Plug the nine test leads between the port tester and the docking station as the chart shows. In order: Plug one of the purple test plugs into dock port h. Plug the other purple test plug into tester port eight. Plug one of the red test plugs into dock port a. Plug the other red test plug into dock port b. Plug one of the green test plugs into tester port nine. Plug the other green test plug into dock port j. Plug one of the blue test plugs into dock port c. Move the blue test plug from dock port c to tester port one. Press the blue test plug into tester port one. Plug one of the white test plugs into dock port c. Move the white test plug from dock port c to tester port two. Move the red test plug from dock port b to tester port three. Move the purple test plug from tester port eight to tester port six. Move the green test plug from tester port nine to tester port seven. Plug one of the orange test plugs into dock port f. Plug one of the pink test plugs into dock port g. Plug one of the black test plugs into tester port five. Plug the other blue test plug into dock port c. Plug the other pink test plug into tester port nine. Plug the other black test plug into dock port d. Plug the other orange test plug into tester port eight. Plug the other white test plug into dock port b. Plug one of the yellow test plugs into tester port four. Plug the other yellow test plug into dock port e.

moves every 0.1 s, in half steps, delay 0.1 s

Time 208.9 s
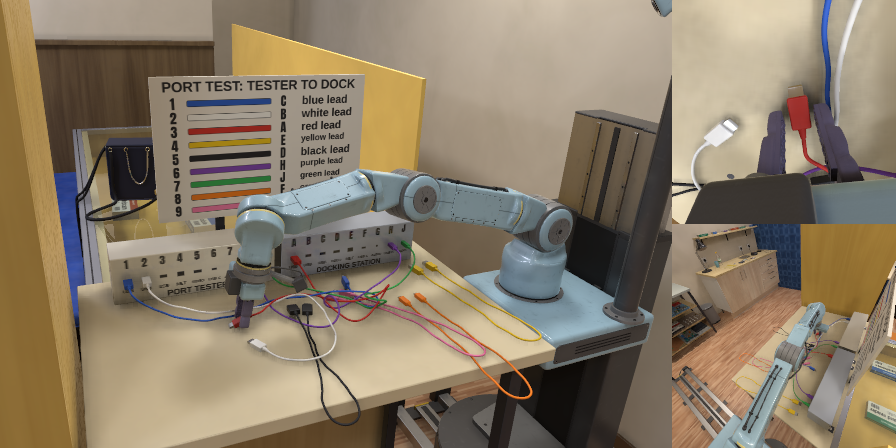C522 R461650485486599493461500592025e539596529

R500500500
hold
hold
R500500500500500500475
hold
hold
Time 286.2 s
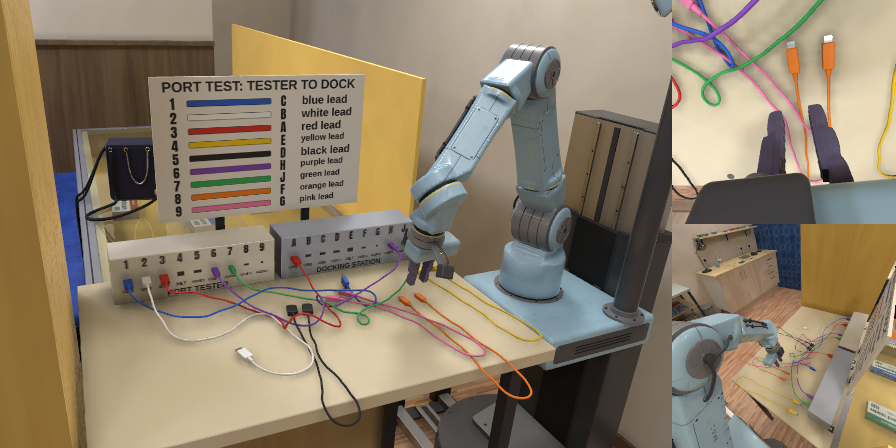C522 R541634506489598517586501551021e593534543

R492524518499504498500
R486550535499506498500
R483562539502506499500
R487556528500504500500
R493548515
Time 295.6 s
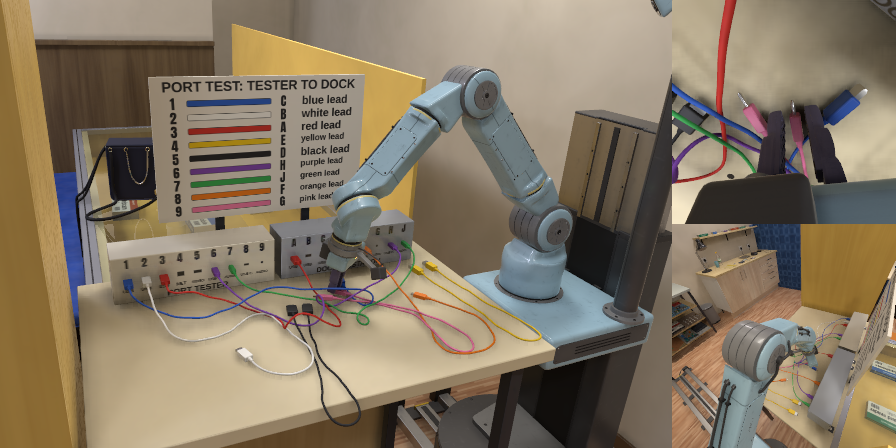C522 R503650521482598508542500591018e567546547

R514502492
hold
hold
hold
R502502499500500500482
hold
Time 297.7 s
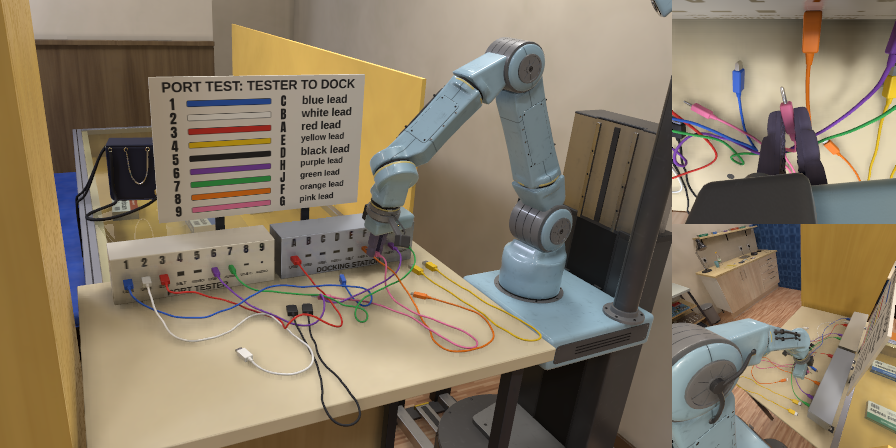C522 R526633537488598516584501554009e591531555

R530522544500524500500
R505532547500514500500e483504513
R490528542501506497500
R487514535
R494506517
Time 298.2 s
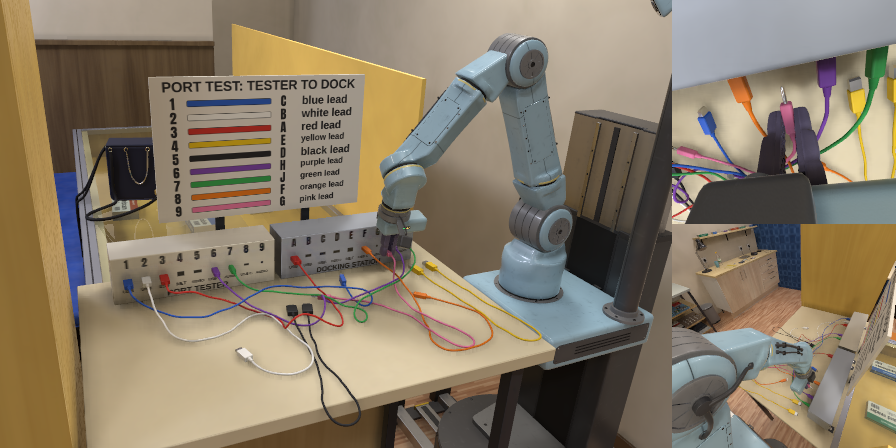C522 R531639549492598518592500540009e589531558

hold
R500500500
hold
hold
R497498503
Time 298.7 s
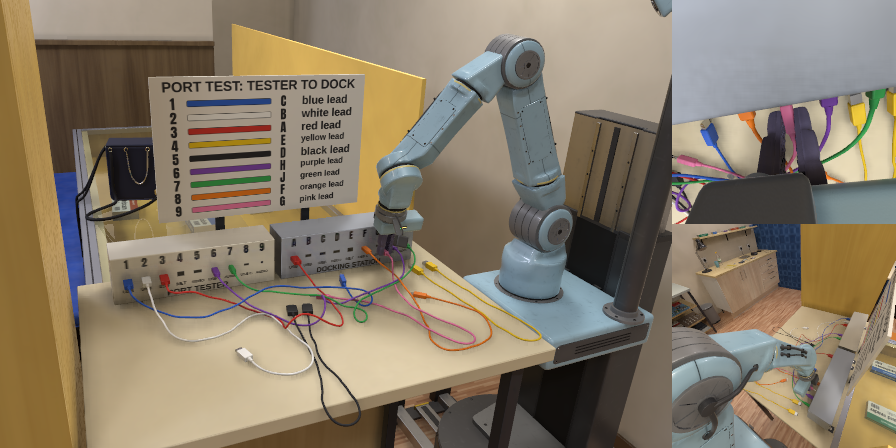C522 R530640550492598518591500540009e589531558

R495498508
R495498510
R495500510
R493500511
R494500513
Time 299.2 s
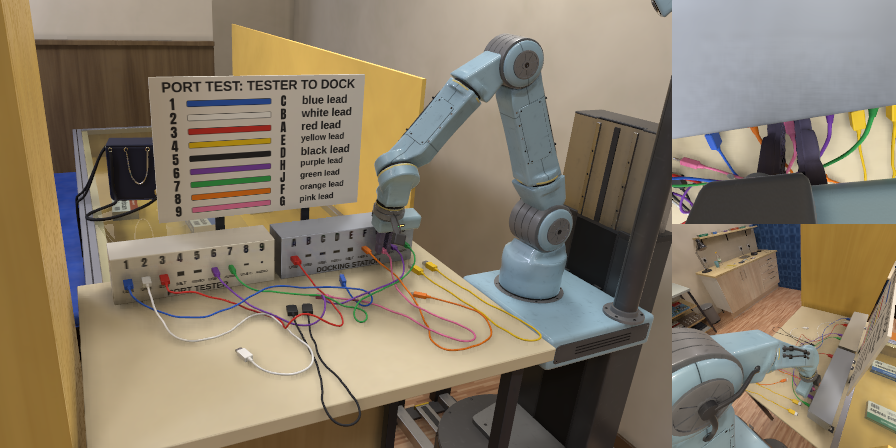C522 R529639553492598518592500540009e589531559

R493500515
R493500515
R492500518501500502500
R491500521
hold
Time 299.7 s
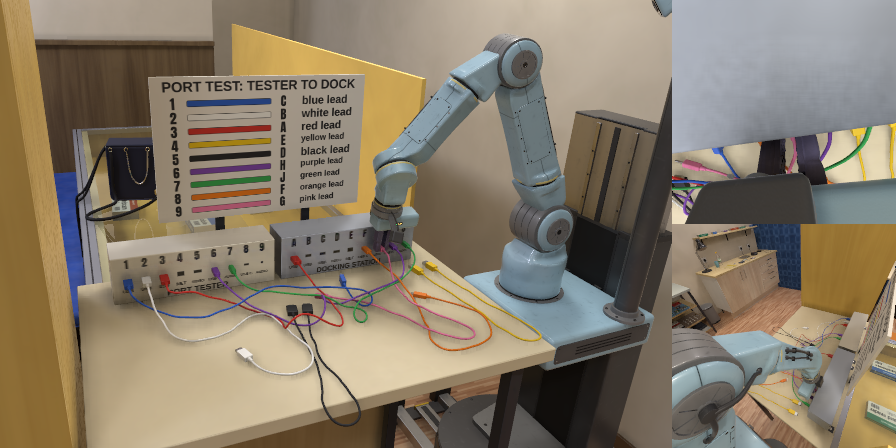C522 R528639555492598517591500540009e588531560

hold
R496500506
R500500500
R499500498
hold
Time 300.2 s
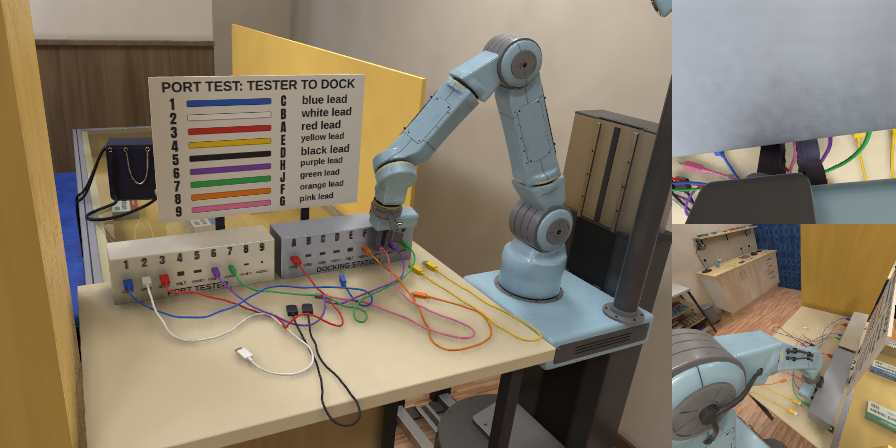C522 R528639555492598518592500540009e588531560

R500500500
hold
R500500500500500500514
R500500500500500500511
hold
hold
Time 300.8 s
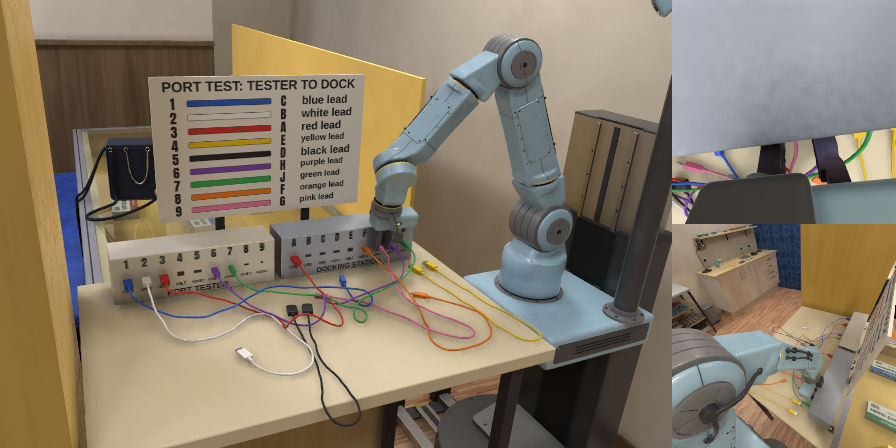C522 R528639555491598518592500540020e588531560

hold
R499498498
R498494494
R500478489
R499466479
R481470456500502500500
R456482433500506500500
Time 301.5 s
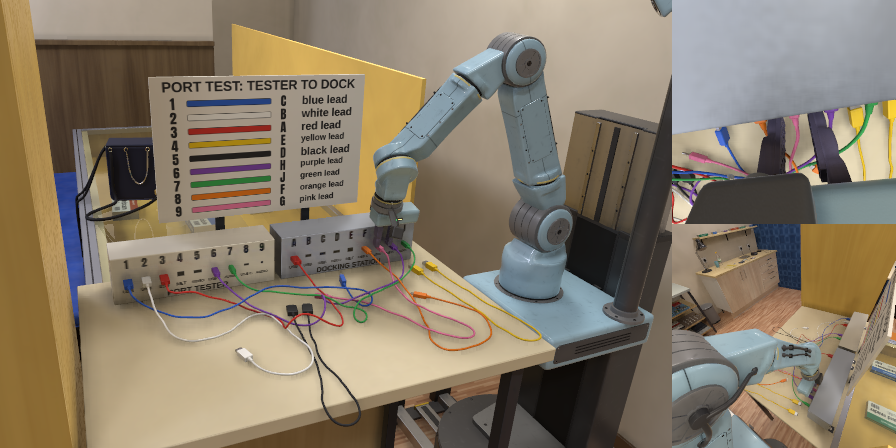C522 R527634551491598518592501540020e590531559

R442490421500508500500
R438494416500508500500
R438498415500508500500
R438500415498508501500
R440502414498510501500
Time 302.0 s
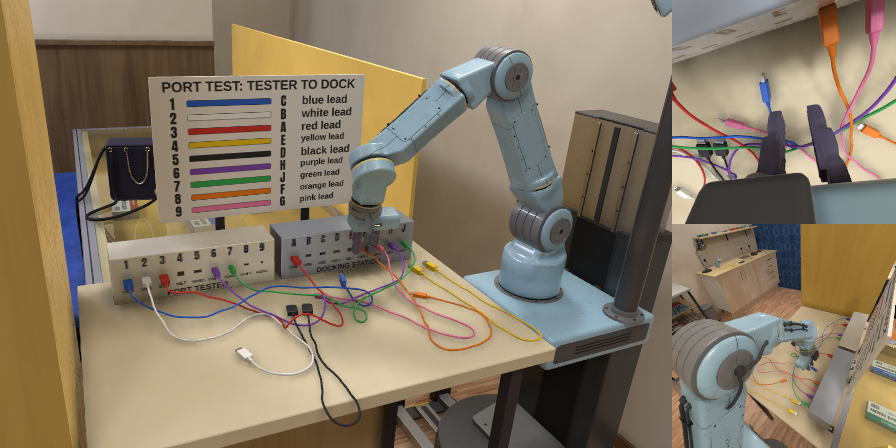C522 R511632529493598519594500533020e577540546

R442504415500510500500
R441506413500508500500
R444508414498508501500
R448506419499508503500
R451506427501506502500
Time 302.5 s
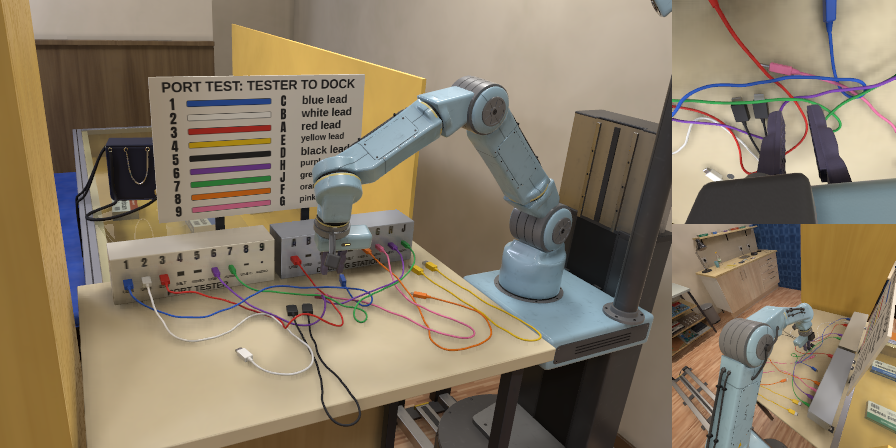C522 R496633505495598519597500524020e564556531

R461504442500504500500
R473504457
R485502478
hold
hold
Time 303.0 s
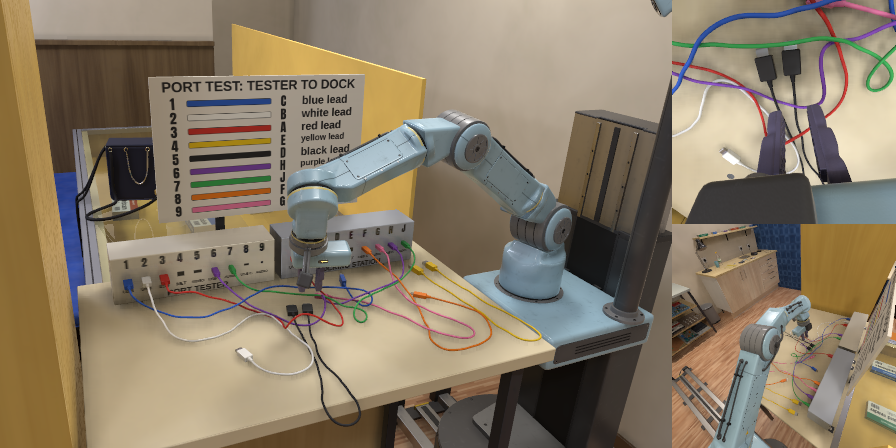C522 R488634493496598519598500522020e559566525

hold
R474516499500502504508
R452530499497504510500
R457544499498502511500
R478544500496500512500
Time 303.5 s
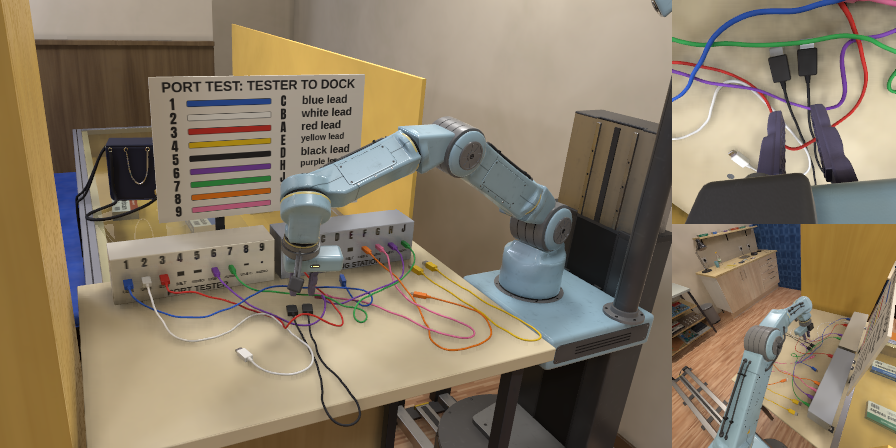C522 R482639493492598519598504520028e555571524

R491542499497500510500e497502503
R495540504498500507500e495502504
R498530505500500504500
R503520501
R512510504
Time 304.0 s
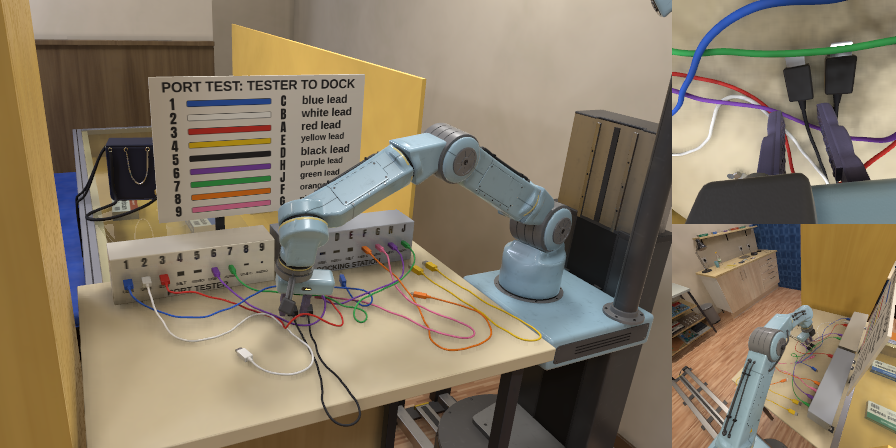C522 R480649494485597517597511520028e554572524

R519504506
R505500502499500498500
R489502500500500496500
R486504509503500490500
R492504518503500486500
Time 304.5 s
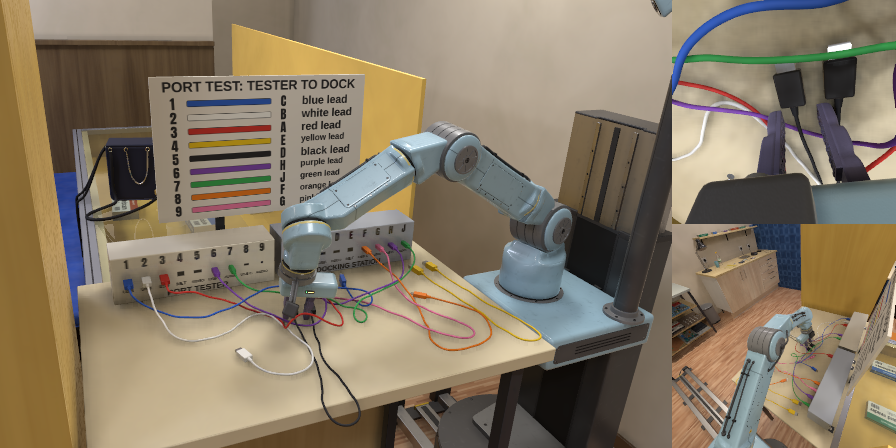C522 R481650494487598517598509520028e553573525

R494506524501500487500
R496506523501500491500
R498504518
R497504510
R498504505502500499500
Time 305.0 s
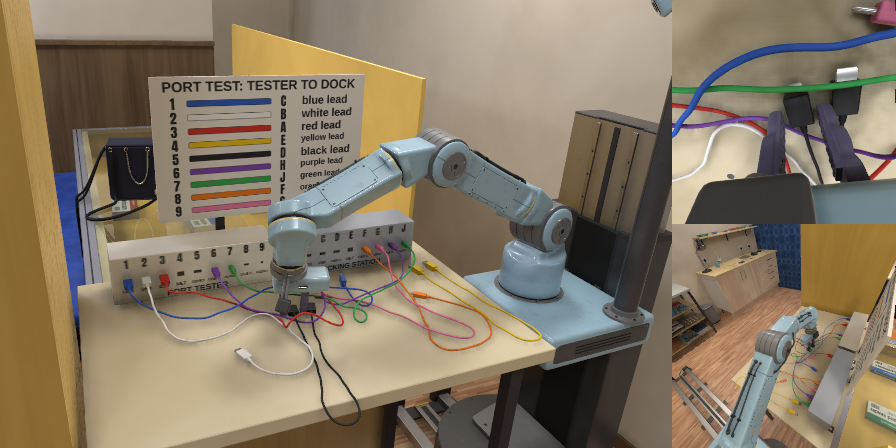C522 R480650499495598518598501520028e550575527

hold
hold
R499504503500500500472
hold
hold
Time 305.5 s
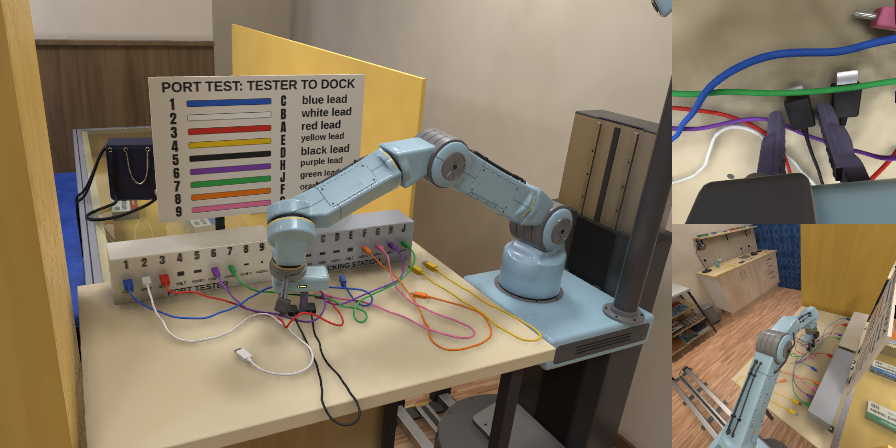C522 R479650499496598518598500520024e550575527

hold
R500500500
R506480493
R511452485
R514424482500498500500
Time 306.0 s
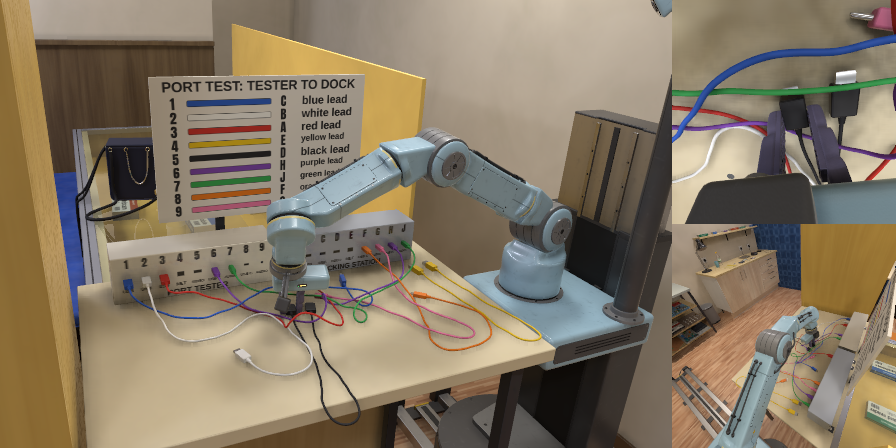C522 R480647498496598519598500520020e552573527

R519418488500496500500
R537436512500492500500
R559456537502490499500
R573476556502490499500
R578486565500490500500
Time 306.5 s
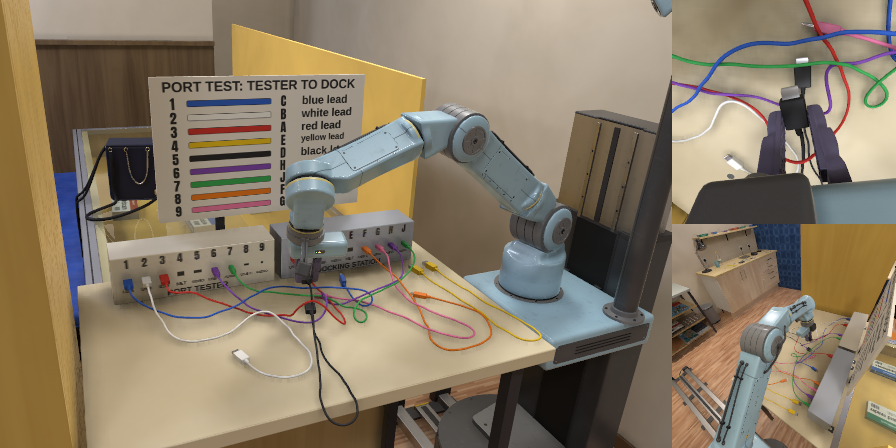C522 R490631502494598519596501527020e564556532

R574496577500488500500e557424560
R564506585499488498500
R550518592501490497500
R535526593502490499500
R510534584500492500500
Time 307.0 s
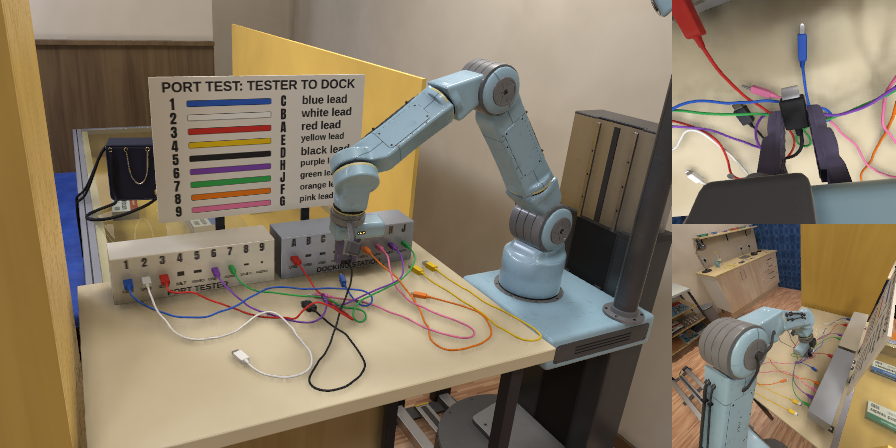C522 R508632525492598518593501537020e576540547

R489536568500496500500
R482530554
R484516538
R492504518
R496502506
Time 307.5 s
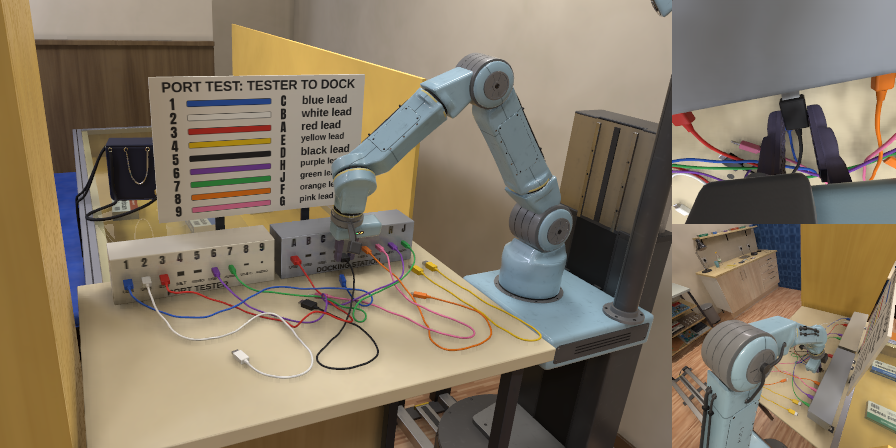C522 R505639540492598518592501540020e572541552

hold
hold
R498498505
R497498508502500499500
R495498510
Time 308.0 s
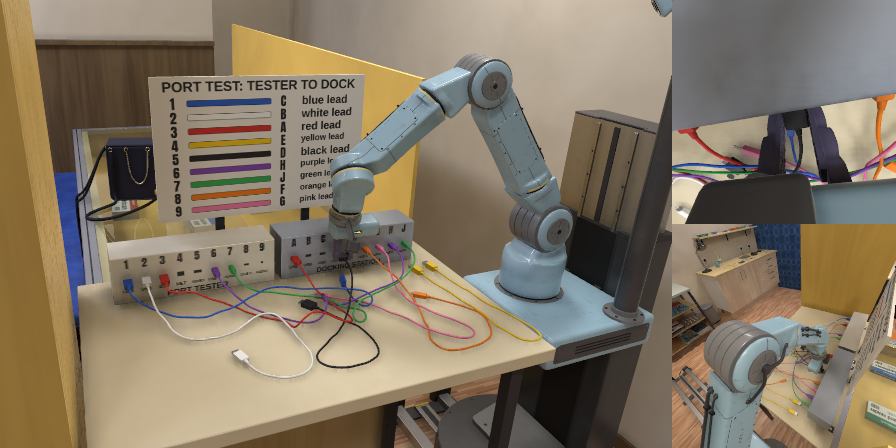C522 R504639541492598518592500540020e572541552

R497500510
R497500510
R497500508
R497500508
hold
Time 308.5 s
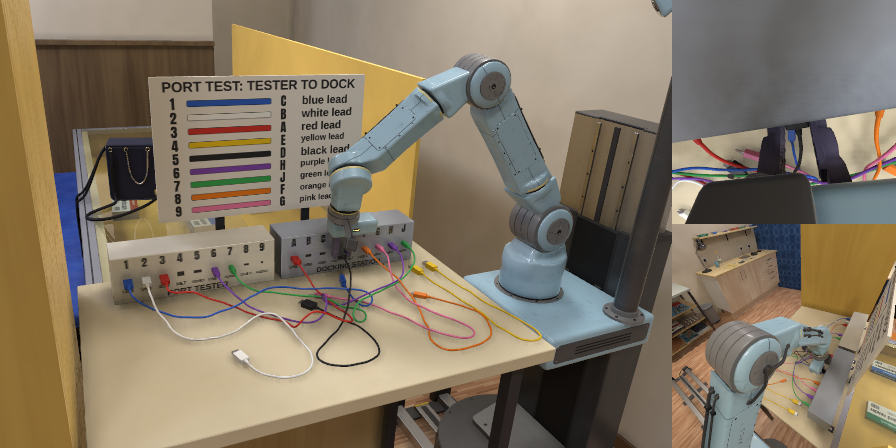C522 R504639542492598518592500540020e572541552

hold
hold
R497500508
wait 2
R497500508501500502514
R497500508501500502505
hold
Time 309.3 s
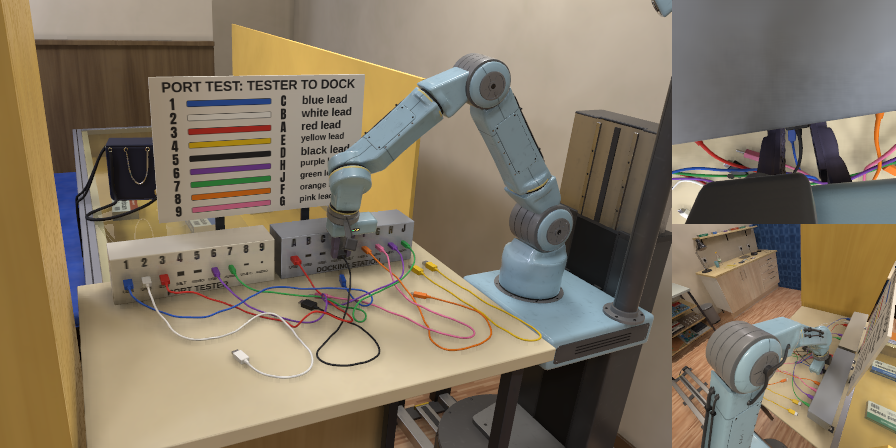C522 R503639543492598518592501540026e572541553

hold
hold
R499500496
R499498492
R504498483
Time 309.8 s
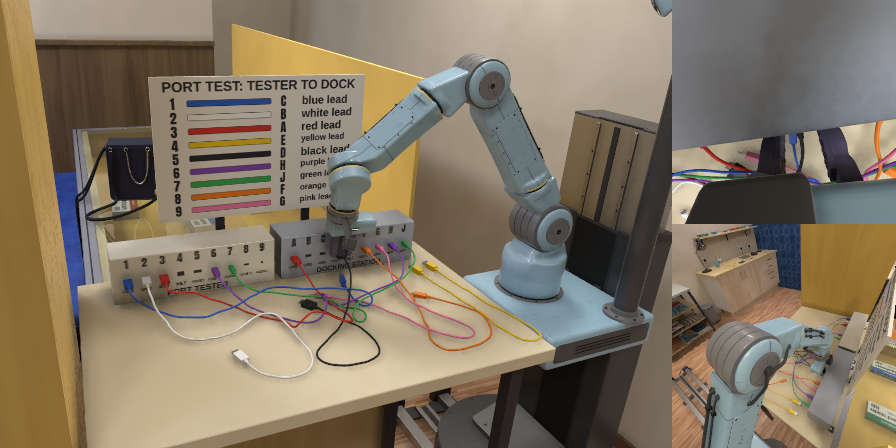C522 R503639543491598518592501540025e572541553

R509500479
R507500480497498510500
R505500485493498520500
R506498487490500523500
R504500488490500525500
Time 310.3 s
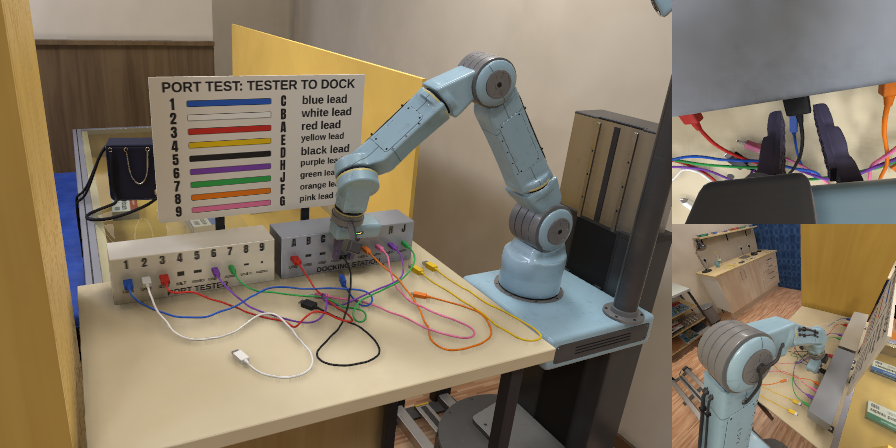C522 R505639538482597515591511540025e576539552

R502500493489500528500
R501500497489500528500
R499498498490500530500
R501498497489500528500
R501498497493500515500
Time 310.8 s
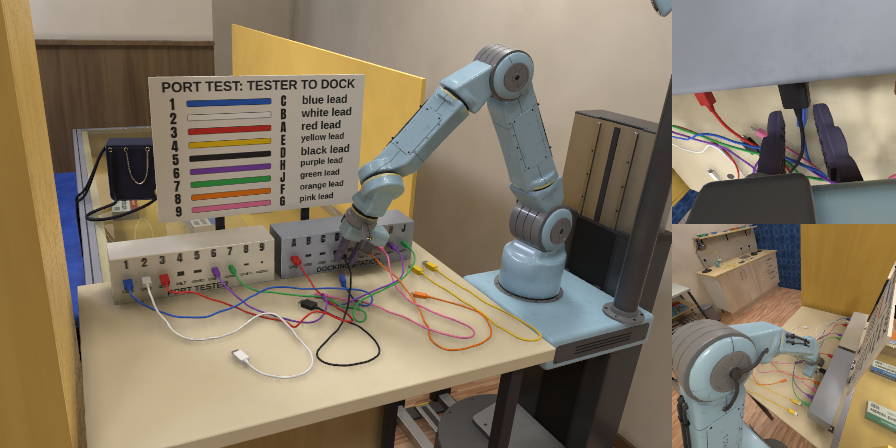C522 R505639537458590505585538538025e584535550

R500500500498500505500
hold
hold
R503502503500498500493
R508504503500496500500
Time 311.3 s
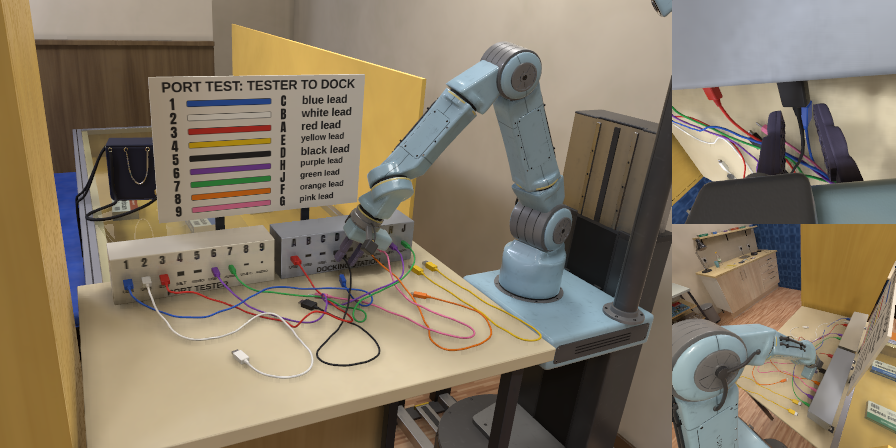C522 R505639537453588503583542537025e585535549

R509506507
R509506507
R504504505
hold
hold
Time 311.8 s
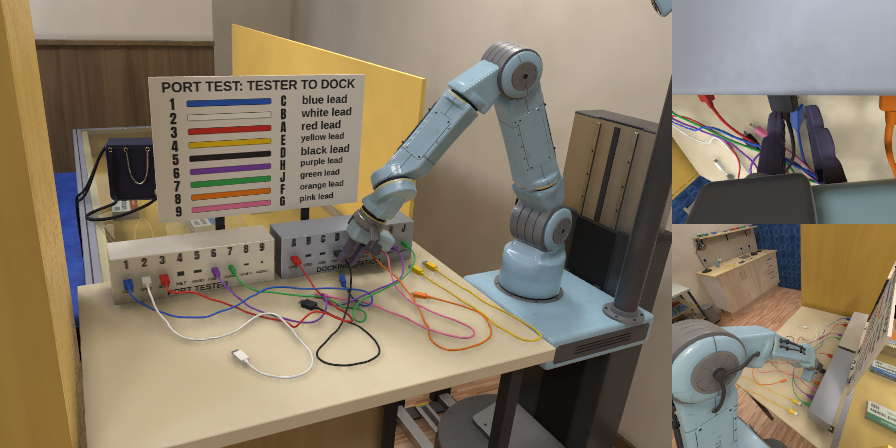C522 R507640538453588502582542538018e585535549

hold
hold
R500500500500500500482
hold
hold
hold
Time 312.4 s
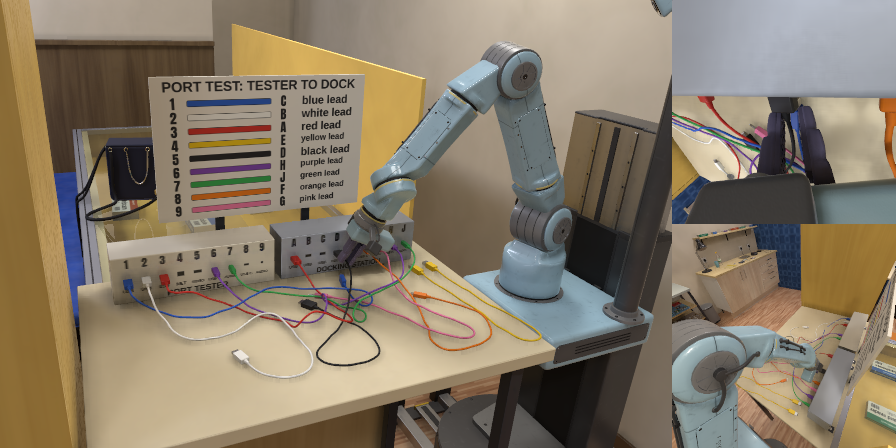C522 R507640538453588502582542538006e585535549

hold
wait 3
R501500497
R502500495
R503500492
R505500490
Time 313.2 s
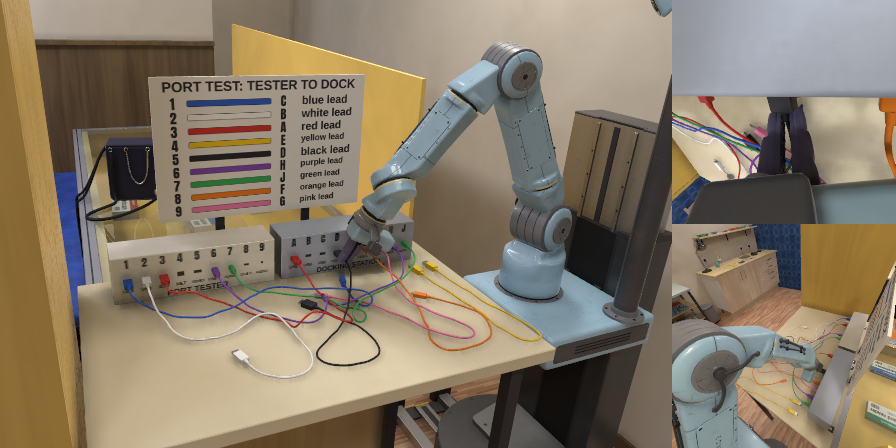C522 R507640538453588503582542538005e586535549

R503500492
R501500497
hold
hold
R504484488
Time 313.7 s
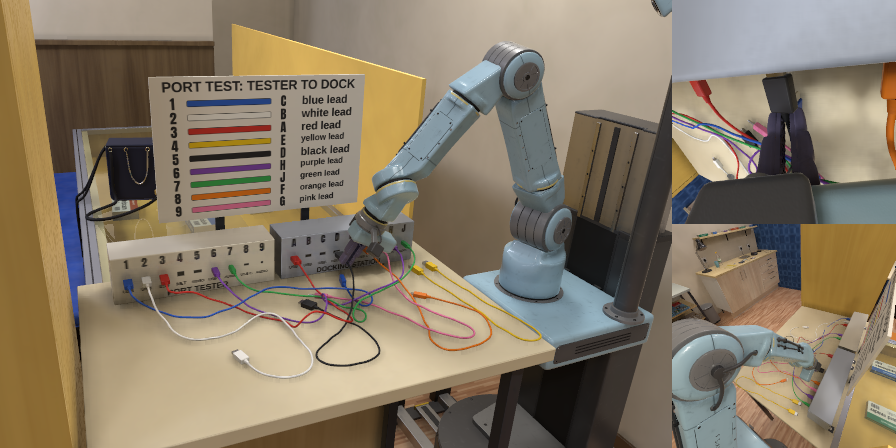C522 R508640537453588502582542538005e586535548

R503466473
R490448461
R466442455
R444446448
R430456445
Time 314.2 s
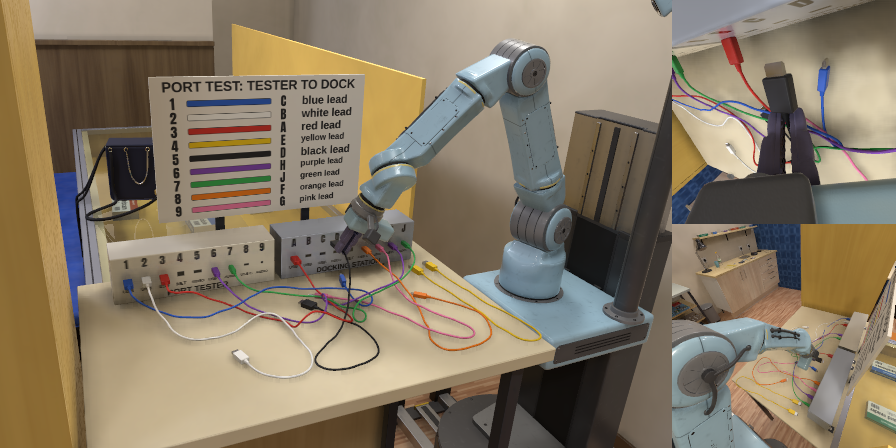C522 R502627526454589503582542538005e587534548

R423464444e452528482
R417468446e445534478
R409480451e436544473
R406496456e429554471
R401512465e424564473
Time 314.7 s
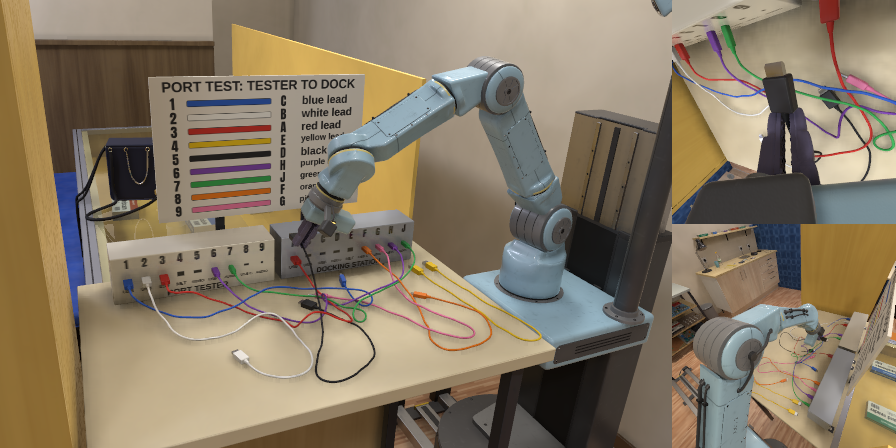C522 R479621512454589503583542538005e571545542

R401522471499502503500e421574477
R402530479
R406536482
R411536485
R420536486
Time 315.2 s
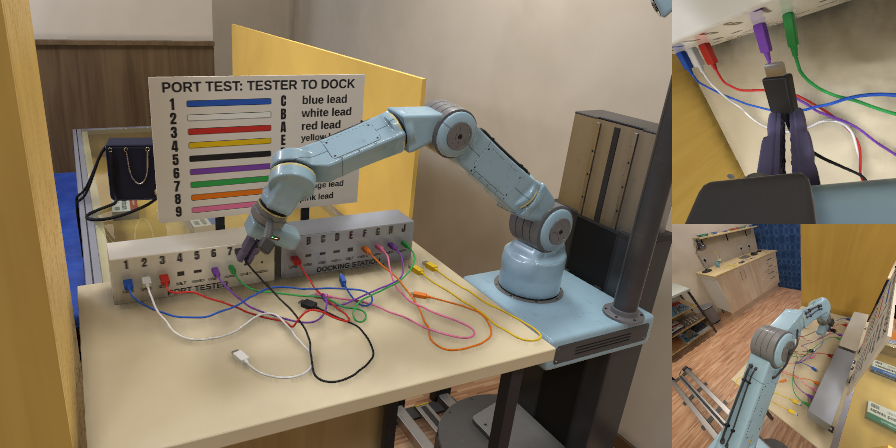C522 R452629505454589503583542537005e550568536

R433534491
R440540493
R452538497
R468534506
R484520508
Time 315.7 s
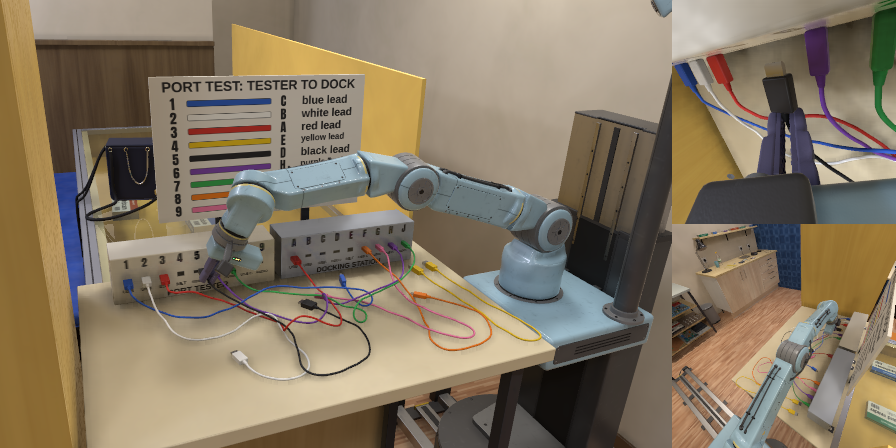C522 R438639504453588503583543537005e537593535

hold
R498504501
hold
hold
hold
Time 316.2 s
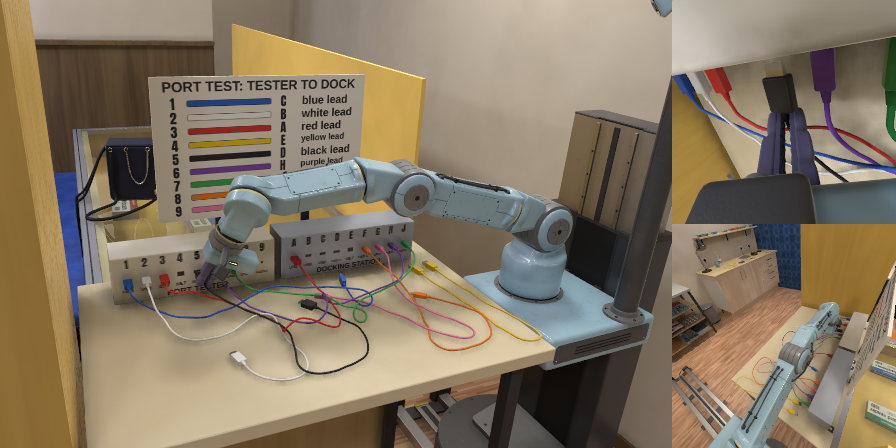C522 R437640505453588502583543537005e537594535

hold
R498500505
R495502508
R493502511
R493502511
R496500512
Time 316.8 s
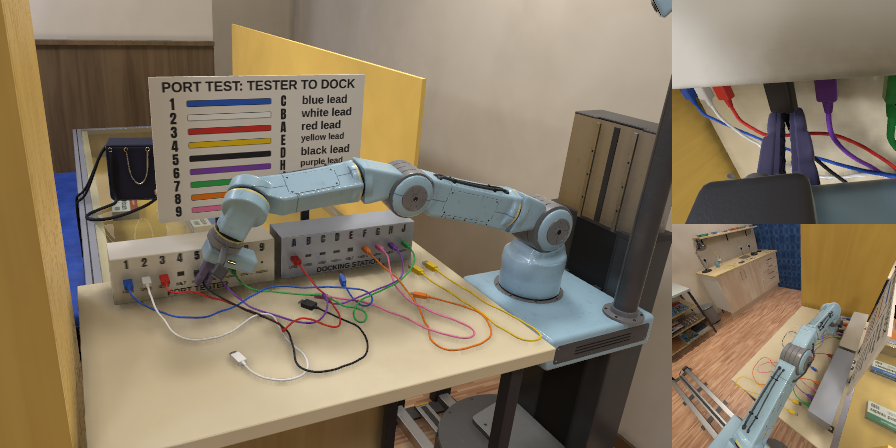C522 R436640506453588502583543537005e536595536

R494500513502500499500
hold
hold
hold
R494500513
R494500517
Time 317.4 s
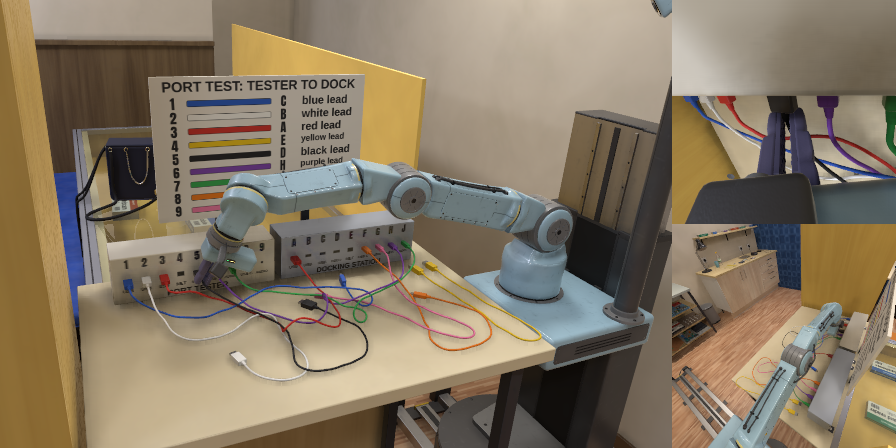C522 R436640507454589502583542537005e535596536

R491500521
R491500521
hold
R493498515
R497498508
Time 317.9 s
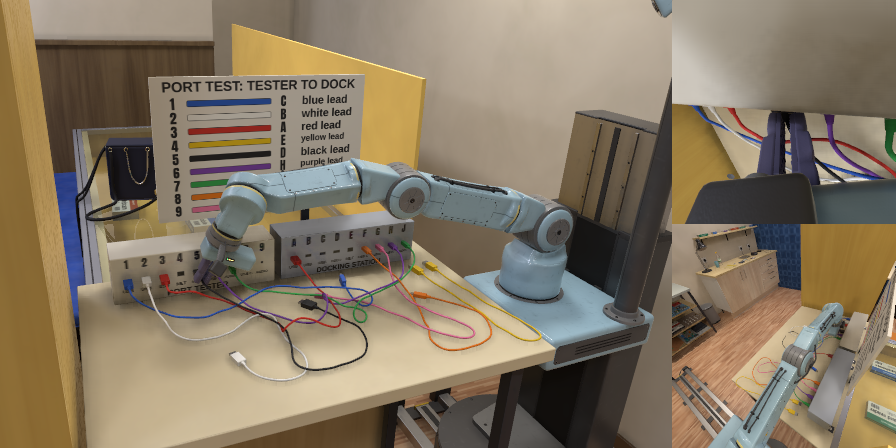C522 R435640508454589502583542537005e535596537

R500500500
R502498499
R500498500
hold
hold
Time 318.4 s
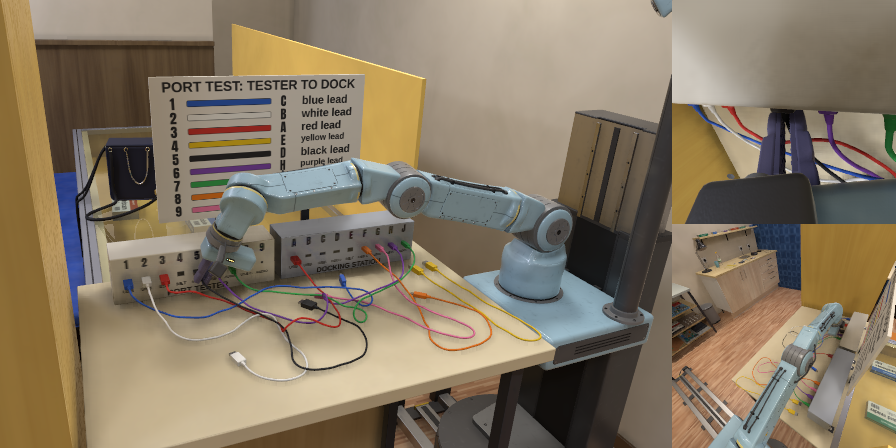C522 R435640508454589503583542537005e535596537

R500498500500500500514
R500498500500500500513
hold
hold
hold
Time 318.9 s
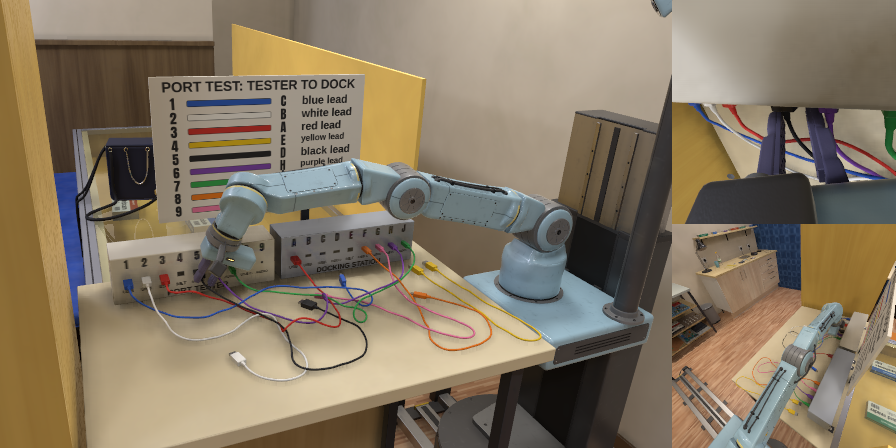C522 R435640508454589503583542537019e535596537

R499500498
R499496498
R508480499
R519462499
R537464501501500497500
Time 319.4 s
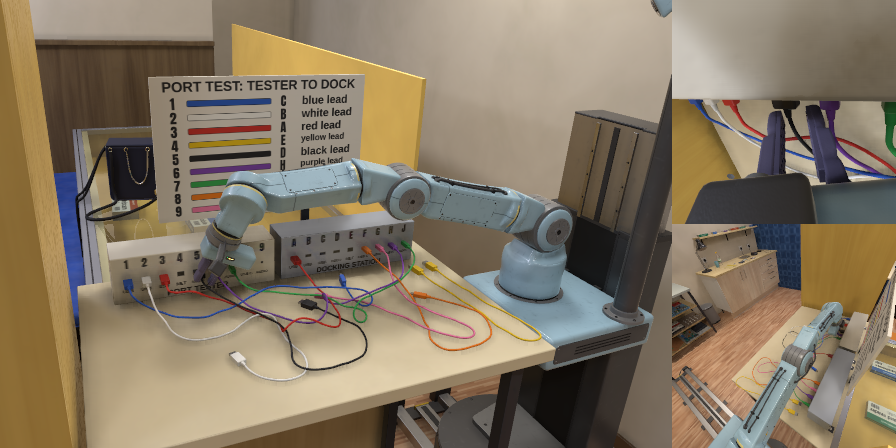C522 R436637508453588503583542537019e537591537

R551484504503502492500
R563490508503504490500
R579492511503504486500
R596496511504504483500
R604498514506506481500
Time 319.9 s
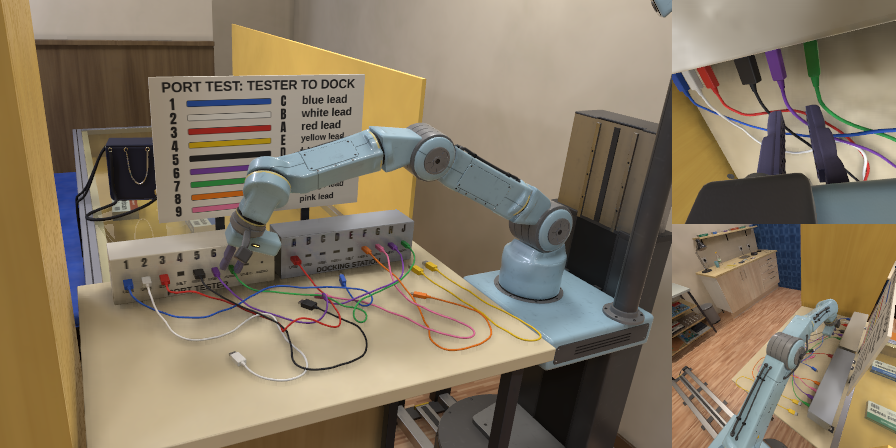C522 R454633510461592506587534536019e550568537

R604500520507506478500e550434509
R604504525509506477500e545442513
R604506527509506477500
R606506526507508478500
R601506528505506479500
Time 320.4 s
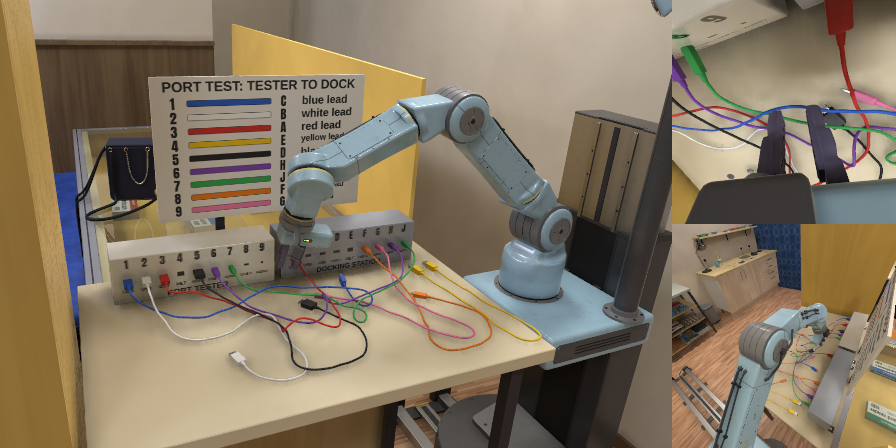C522 R482633516479597514593515533019e564552540

R596506528506506481500
R584506524505504485500
R569506519504504488500
R552504514503502490500
R526502507
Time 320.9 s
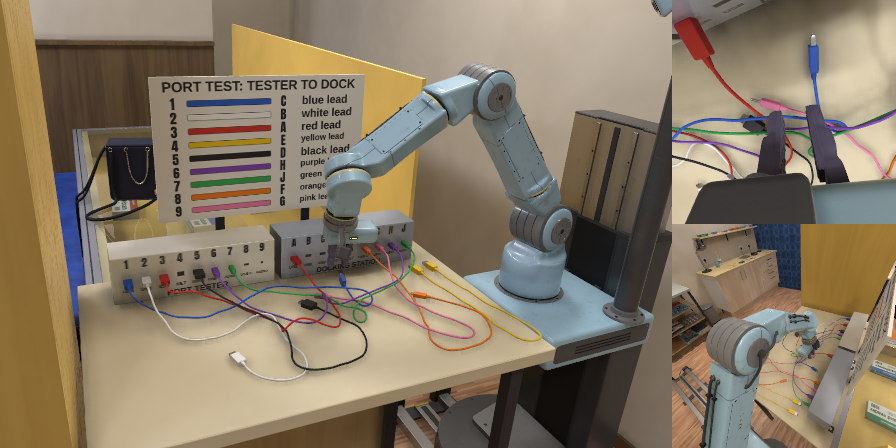C522 R505635523493598519596501529019e574543543

hold
R500500500
hold
R499502503500502500506
R494516517500504500500
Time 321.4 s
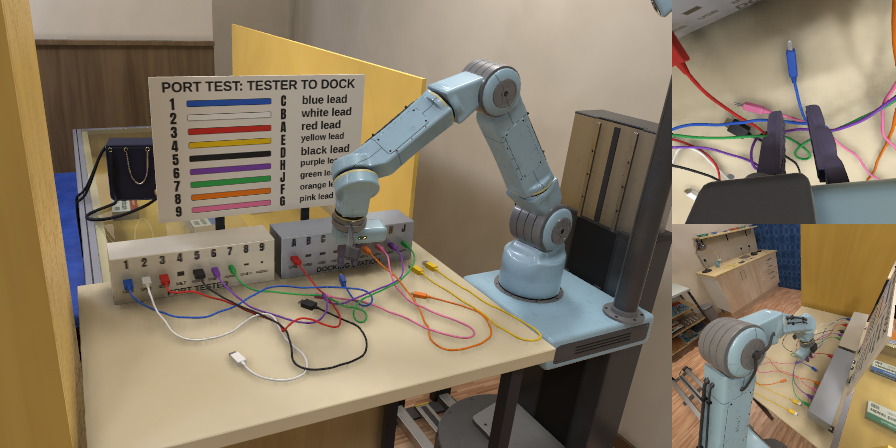C522 R507635523494598519596500529019e574543543

R491534533500508500500
R488544537500508500500
R491544531500508500500
R494538517
R496532506
